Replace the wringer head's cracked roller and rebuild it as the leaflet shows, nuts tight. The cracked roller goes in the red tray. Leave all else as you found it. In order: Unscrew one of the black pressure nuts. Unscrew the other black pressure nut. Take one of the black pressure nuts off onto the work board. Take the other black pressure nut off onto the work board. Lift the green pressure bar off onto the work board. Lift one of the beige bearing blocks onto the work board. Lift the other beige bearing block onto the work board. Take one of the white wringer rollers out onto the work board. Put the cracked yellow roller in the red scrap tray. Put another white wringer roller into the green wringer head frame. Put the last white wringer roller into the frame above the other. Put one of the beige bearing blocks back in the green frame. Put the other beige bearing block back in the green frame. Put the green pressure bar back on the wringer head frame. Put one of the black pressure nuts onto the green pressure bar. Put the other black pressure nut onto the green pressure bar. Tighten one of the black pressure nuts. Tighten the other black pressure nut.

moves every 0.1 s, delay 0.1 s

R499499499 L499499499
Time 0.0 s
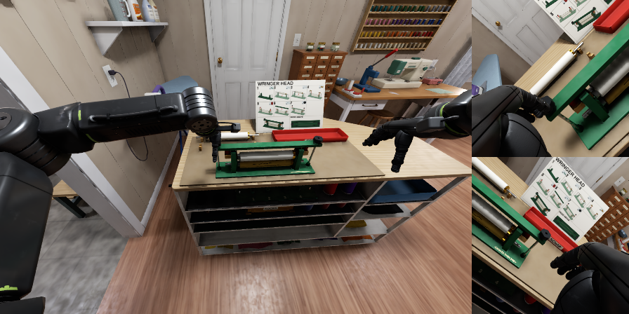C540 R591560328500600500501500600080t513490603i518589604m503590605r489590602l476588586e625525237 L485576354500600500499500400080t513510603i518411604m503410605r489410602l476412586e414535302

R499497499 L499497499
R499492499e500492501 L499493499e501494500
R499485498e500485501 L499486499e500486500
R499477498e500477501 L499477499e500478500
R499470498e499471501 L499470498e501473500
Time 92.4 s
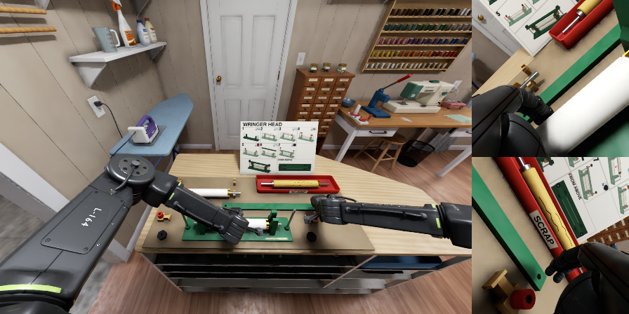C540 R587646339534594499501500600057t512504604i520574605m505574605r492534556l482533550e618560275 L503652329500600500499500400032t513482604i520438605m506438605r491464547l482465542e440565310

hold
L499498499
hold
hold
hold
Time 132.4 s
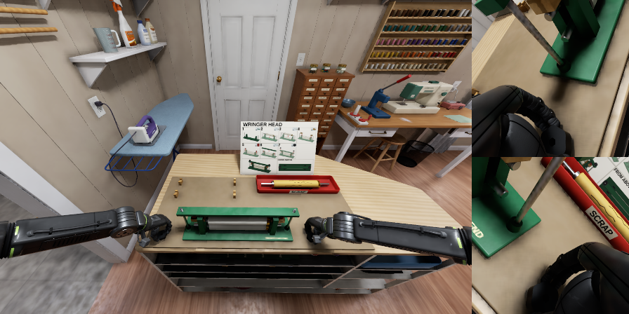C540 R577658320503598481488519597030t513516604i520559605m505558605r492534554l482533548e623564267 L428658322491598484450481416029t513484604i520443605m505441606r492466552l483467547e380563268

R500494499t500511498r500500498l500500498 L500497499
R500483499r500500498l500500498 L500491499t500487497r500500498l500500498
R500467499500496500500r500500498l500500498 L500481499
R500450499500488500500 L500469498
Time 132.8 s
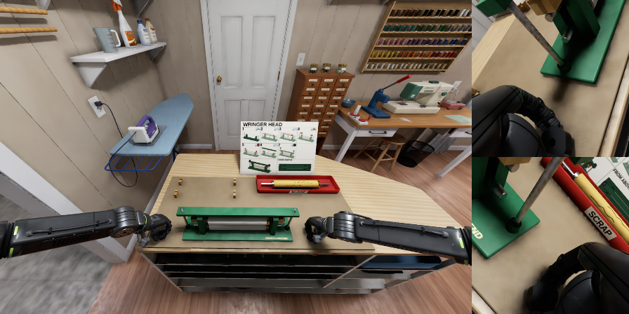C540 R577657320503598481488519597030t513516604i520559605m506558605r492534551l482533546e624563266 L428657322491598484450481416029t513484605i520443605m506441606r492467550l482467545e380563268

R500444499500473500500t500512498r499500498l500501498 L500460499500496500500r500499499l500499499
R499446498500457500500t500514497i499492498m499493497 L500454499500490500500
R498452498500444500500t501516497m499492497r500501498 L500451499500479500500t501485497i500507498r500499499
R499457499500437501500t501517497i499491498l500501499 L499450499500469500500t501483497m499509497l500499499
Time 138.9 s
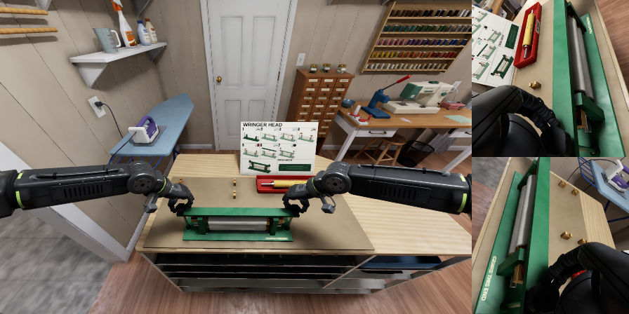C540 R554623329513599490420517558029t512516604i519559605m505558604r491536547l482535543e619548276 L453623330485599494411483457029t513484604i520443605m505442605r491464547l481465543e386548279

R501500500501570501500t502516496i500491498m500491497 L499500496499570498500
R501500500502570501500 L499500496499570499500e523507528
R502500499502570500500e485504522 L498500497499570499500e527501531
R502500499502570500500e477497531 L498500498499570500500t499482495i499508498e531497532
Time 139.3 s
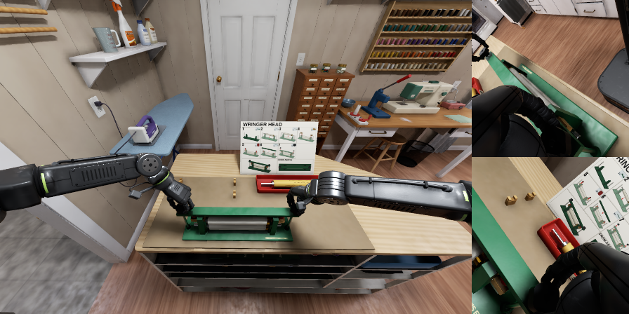C540 R554623330502599484485516597029t511517604i520559605m505558605r491536547l482535543e619550276 L452623329486599506407484533029t513484604i520443605m505442605r491464547l481465543e390552285

R501500498501570500500t504516497e468483539 L498500498499570500500e537486534
R500500498500570500500e458471543 L498500499499570500500e541474533
R501500498500570499500e450461544 L497500499500570500500e545467531
R501500497500570498500e444457540 L497500500500570501500e545466527
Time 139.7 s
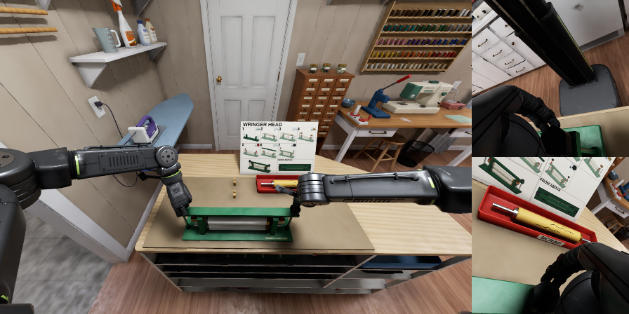C540 R555623329490599487558516580029t510517604i520559605m505559605r491536547l482535543e611547286 L452623329494599514458485589029t513485604i520444605m505443605r491464547l481465543e400548295

R501500497500570498500t506516497e440456534 L497500501500569501500e542470522
R500500497500569498500e440459527 L497500502500568501500t497481496i499507499e537475517
R500500498500553499500e454470518 L498500502499552501500
L499500501499531501500
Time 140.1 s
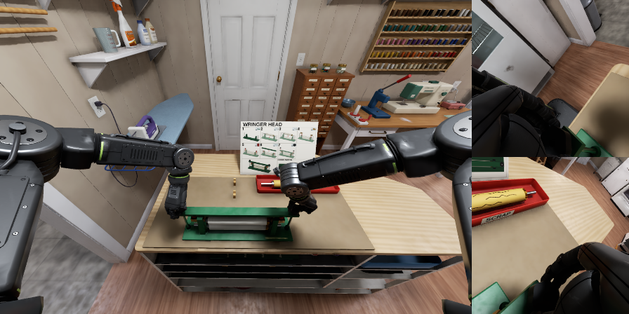C540 R555623329485599498598515516029t513516604i520559605m505558604r491536547l482535543e593533298 L451623330506599515532484593029t512484604i520444605m505442605r491464547l481465543e413538302

R499500500500513500500
R499500500 L501500499
hold
hold
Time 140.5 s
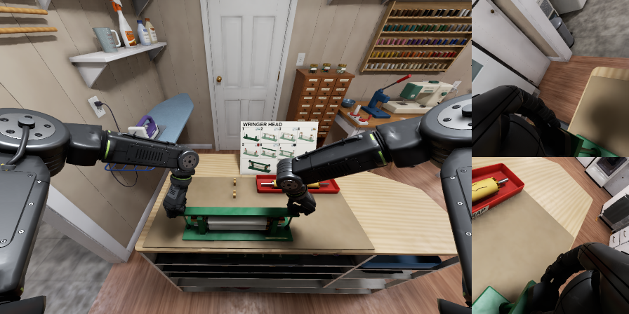C540 R555623329485599500599515498029t513516604i520559605m505558604r491536547l482535543e587528300 L451623330507599512549486586029t511484604i520444605m505442605r491464547l481465543e416536303

R499500500500498500500t502510498i499494499m500495499 L503500499501498500500t500488498i500504499m500505499
R498500500500494500500t500502500i500499500m500499500 L505500500501494500500t500498500i500501500m500501500
R498500500500485500500t500499500i500501500m500501500 L505500500501485500500t500501500i500499500m500499500
R498500500500474500500t500498500i500501500m500501500 L504500500500474500500t499502500i499499500m500499500e498503500
R499500501500458500500t500497500i500501500m500501500 L503500500500457499500t499503500i499499500m500499500e491505497
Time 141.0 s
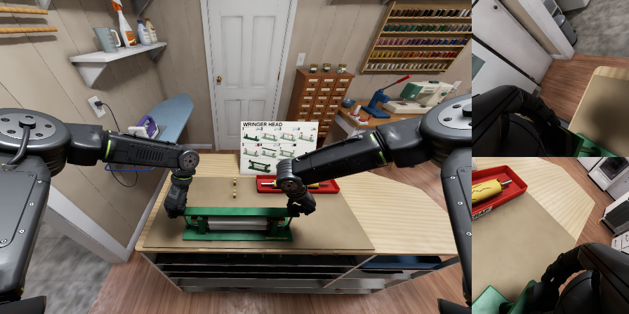C540 R555623329485599499599515504032t513516604i520561605m505560605r491536547l482535543e587528300 L452623330506599513544485589032t512485604i520441606m505440606r491464547l481465543e416536303

R499500501500444500500t500497500i500501500m500501500e520499488 L502500500500443500500t500503500i499499500m500499500
R498499500500434500500i500502499m500502499e539512480 L502500500500434500500t501503500i499494499m500496499r500501502l500501502
R498499499500431500500i500502500e555529472 L502499500500431500500t501501500m500495499r500501503e468513483
R499499498500430501500i500501500e563541463 L503499499500430499500t501499500i500496499m500497499r501503504l501502504e458522476
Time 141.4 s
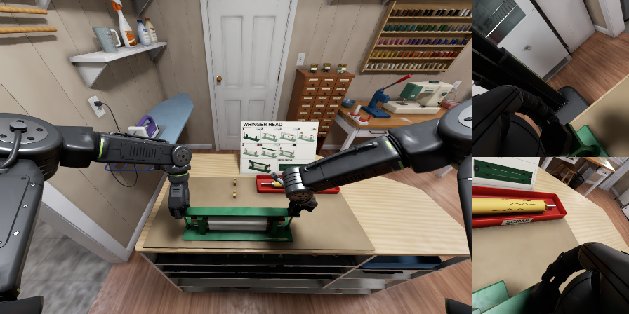C540 R555623329488599491582515555037t513513604i520563605m505562605r491536547l482535543e593528296 L452623330498599515490485598038t511488604i520437606m505437606r491464547l481465543e412537301

R500499499501430501500e561547457 L502499499500429499500i501499500r500501505l500501503e453529470
R500499499501430501500e554547454 L500499499500429499500m500501500l500500503
R500499499502430500500e541539458 L499499500500429500500r500499503l500500502e462517468
R501499499502430500500m501499500e528528466 L499499500500429500500i500501500r500500502
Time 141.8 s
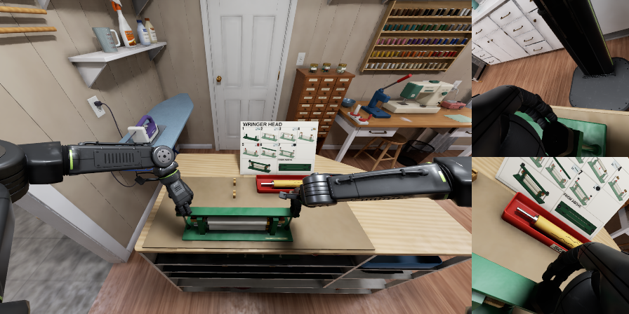C540 R554623329497599483518517597039t513513604i520564605m505564604r491536547l482535543e612541283 L452623330488599509423485562041t512487604i520434605m505434605r491466553l481466547e398544293

R501500499501430501500 L500499500501429499500l501500501e471509469
R500500499501430502500e507503489 L500499500501430499500r500500501e475507471
R500499499501430502500 L500498500501430499500e480509475
R499499499501430502500m500498500 L500499500501430499500l500501501
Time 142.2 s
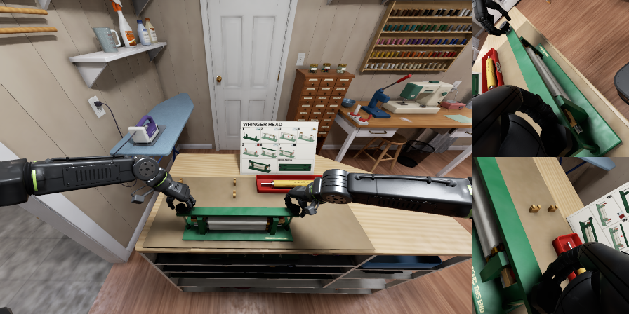C540 R554624329510599486443517580039t513513604i520564605m506564604r491536547l482535543e619547275 L452624330483599498402483488040t512487604i520434605m505434605r492466555l482467549e388546283

R499498499500430502500 L500498500501430499500
R499498499500430501500 L501498500502430499500
R499499498499429501500 L500499500502429499500
R499499498500429501500m499498500e477508530 L500499501502429500500
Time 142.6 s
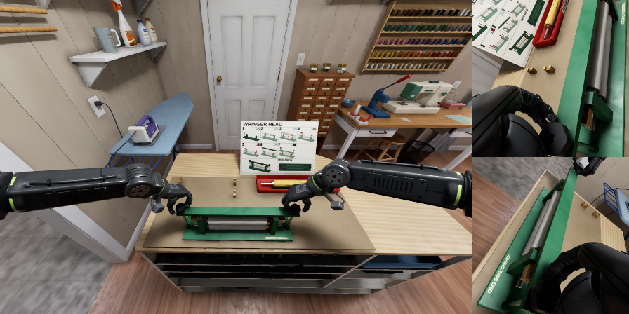C540 R555623329516599497403516516038t513513604i520564605m506563605r491536547l482535543e617549278 L452623330490599486440483422040t512487604i520434605m505435605r492466555l482467550e385548278

R500499498499429501500e472502533 L499499501502429500500e519505525
R500499498499429501500e469498533 L500499500502429501500e527494534
R500499498499429501500m500499500e464486534 L500499499501429501500e537480540
R501500498500429500500e460477533 L500499498501430502500e547467543
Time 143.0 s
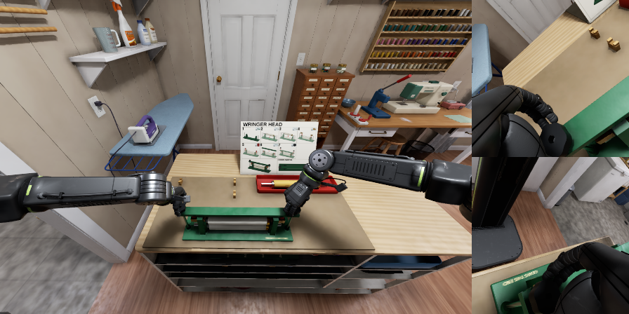C540 R555623329512599509421515441038t513512604i520564605m505562605r491536547l482535543e610550288 L452623330503599484515484402040t512487604i520434605m505435605r492466555l482467550e389550284

R501499499500430500500m500501500e456468531 L498498499500430502500e553458540
R502499499501430499500i500501500m500503500r500498502l500499503e458469526 L497498498500430503500e560456536
R502498500500432499500r501498503e461471520 L497497498500431503500e561456529
R503499499500441499500m500502500r500499505l501498505e468477514 L498497498500440503500e554463521
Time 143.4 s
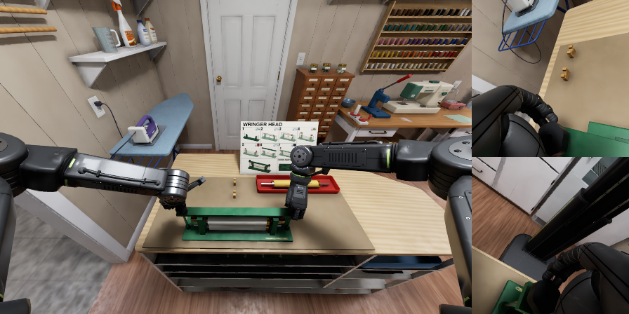C540 R554623329501599515487515402038t513512604i520564605m505563605r491535548l482535544e597542297 L452624330514599490580483442040t512487604i520434605m505434605r492466555l482467550e404538296

R502499499500453499500i500501500l500500503 L499497499500452502500e544473514
R502499499501470499500m500501500r500500502l500500502 L500498499500470501500
Rr500500502l500500501 L500498499
Rl501499502
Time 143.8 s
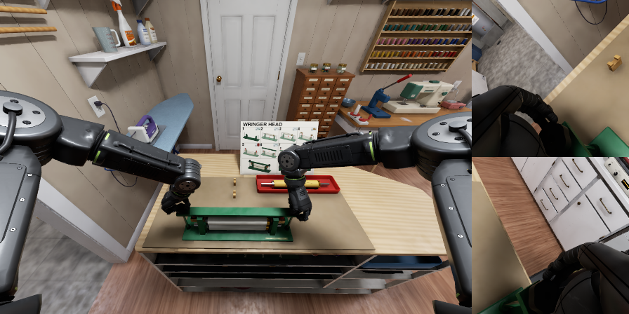C540 R554623329493599513540515410040t513512604i520565605m505565605r491534552l482534548e589536300 L452623330515599499599485493040t512487604i520434605m505435605r492466555l482467550e419528302

Rr500500502
hold
Rr500500501
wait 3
L499499498
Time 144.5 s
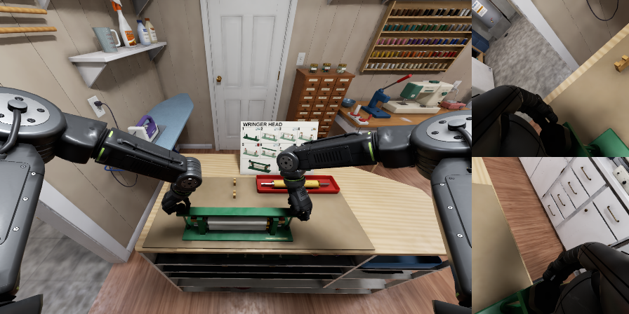C540 R555623329492599513548515413040t513512604i520565605m505565605r492534555l482533550e589535301 L452623330515599500599485501040t512487604i520434605m505435605r492466555l482467550e420528302

hold
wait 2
Rt500503500i500498500m500498500 L500500499t500497500i500503500m500502500
Rt500505500i500495500m500496500 Lt500495500i500505500m500505500
Rt500505500
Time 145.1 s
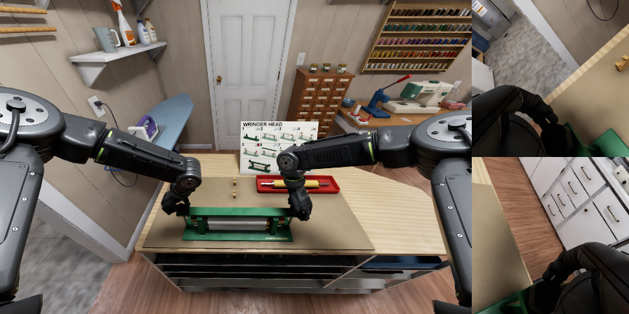C540 R555623329492599513548515413038t513514604i520564605m505564605r492534555l482533550e589535301 L452623330515599500599485501037t512486604i520436605m505436605r492466555l482467550e420528302

Rt500504500i500495500m500496500 Lt500496500i500504500m500505500
Rt500499500i499500500m500496500 Lt501500500i499500500m500501500
Rt500501500m500501500 Lt501494499i499502500m500503499
Rt500507499i499497499m500499499 Lt501487497i499506499m500505498r500500497l501500498
Rt501514498i500493499m500495499r500500498l500500498 Lt501483496i500508498m500507497
R500499499500502500500t501517496i500491498m500493498 L500499499500502500500t501485497l501500498
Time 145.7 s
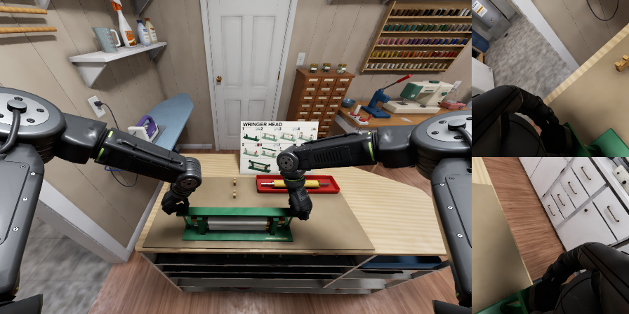C540 R555623329492599513548515413032t513517604i519561605m505561605r492534555l482533550e589535301 L452623330515599500599485501030t512482604i520439605m505439605r492466554l482467549e420528302

R499499499500514500500m500493498r500500498l501500498 L500499499500514500500t502484496i499509498m499508498r500500498l501500498
R499500498500529500500t501516496i499491498m500492498r500500498l501501498e503503499 L500499500500529500500r500500498e497493496
R499500498500547500500r500500498 L500499500500547500500t501484496r500500498l500500498
R499499498500560500500r500500498l500500498e516505492 L501500500500560500500r500500498l500500498e475501488
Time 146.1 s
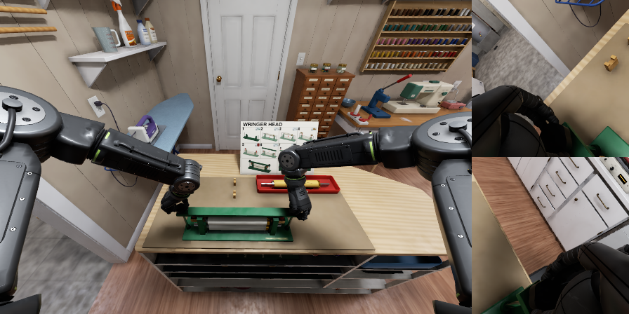C540 R554623329494599514536515408030t512518604i521561605m505561605r492534552l483533547e590536300 L452623330515599498598485488029t513482604i520439605m505440605r492466552l483467547e419527301

R499499499500569500500r500500498l500500498 L501500500500569499500e455519481
R498500499500572500500e534516481 L502500499500572499500r500500498l500499498e437534472
R498500500500573500500t503517496r500500498l500500498e543525474 L502500499501573499500e433544464
R499500500500573501500e546529468 L502500499501572499500e436548458
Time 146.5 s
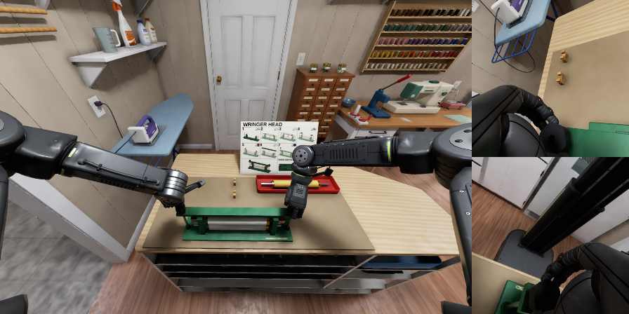C540 R554623329507599514457515411030t512518604i520560605m506560605r492534550l482533545e597538297 L452623330509599486558484420029t512481604i519439605m504439605r492466549l482467544e407530296

R500499500500573501500e542524465 L502499499501572499500e445548456
R501499500501573501500m499494498r500501499l500501499 L501499498501572499500m501508498r500499499l500499499e458539459
R501499500501573501500e531510466 L500499498501573499500
R501500500501573501500e527507468 L501499498501573499500e484513479
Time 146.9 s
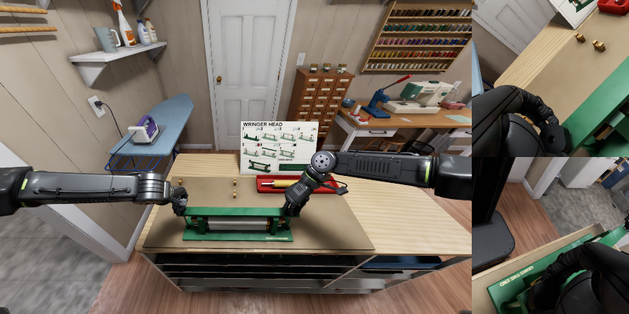C540 R555623329515599504405516472030t514518604i520560605m505560605r492535548l482534543e611545286 L452623330496599484480484403029t511481604i519439605m505439605r492466548l482466543e389545283

R501499500501572501500e523510470 L501499499501572498500
R501499500501571501500t501516496m500493498r500501499l500501499 L501500498500570498500r499499499l500499500
R500499500501570501500 L501500498500570498500
R500499500501569501500 L501499498500569499500
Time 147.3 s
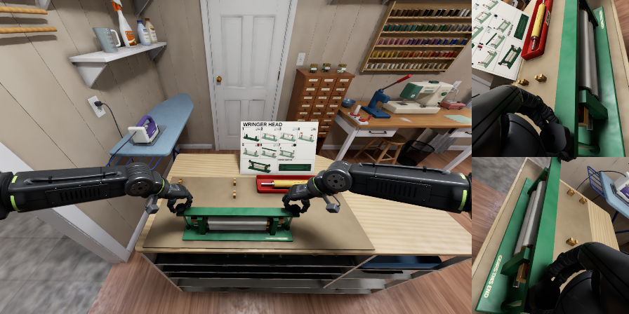C540 R555623329515599493410516541030t513518604i520561605m505561605r492535548l482535543e619548276 L452623330487599491422484440029t512481604i520439605m505439605r492465547l482465543e385548278

R500499500501570500500 L501499498499571499500
R501499500501572500500e492507512 L501499498499572499500
R501499500502573499500 L500500497498573499500e528507533
R501499500502573499500 L500499497498573499500e532501534
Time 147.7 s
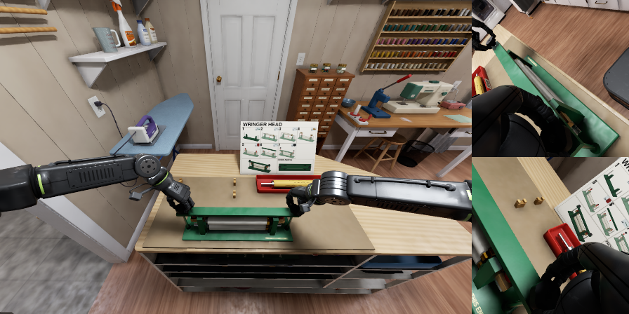C540 R554623329505599484466517593030t512519604i520561605m505561605r492536547l482535542e619549275 L452623330484599503402483514029t513481604i520439605m505439605r491465547l482465543e389551284

R500499499501573499500e470494538 L500499497498573499500e538488536
R500500498501573499500e460479544 L500500498499573500500e542478535
R501499498500573498500e450465546 L499499498499573500500e546469533
R501499498500573498500e444459543 L499499498500573501500e545469528
